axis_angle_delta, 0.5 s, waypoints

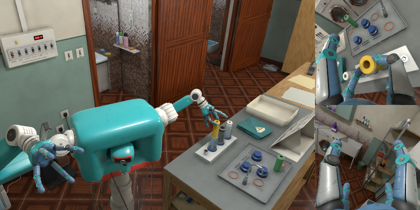R 413 -291 1447, 90 44 -7, 39 -86 -33, 126, tips 0 -73 123, 72 0 123, 0 72 123, -72 0 123. L -2 647 1071, 59 42 -70, 58 -81 0, 31, tips 0 22 123, 76 0 121, 0 -23 122, -76 0 122. Base. Camera 1012 -295 1996, -76 39 -52, 45 89 2

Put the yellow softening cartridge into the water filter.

right position: 0.0 0.0 0.0; middle: 0.0 0.0 0.0
left position: 0.0 0.0 -3.2; rotation: -0.91 -0.31 0.27 0.2; gripper: 1.6; thumb: 0.0 -1.7 -0.8; index: 0.0 0.0 0.0; middle: 0.0 2.3 -1.1; ring: 0.0 0.0 0.0
base: 0.0 0.0 -0.1
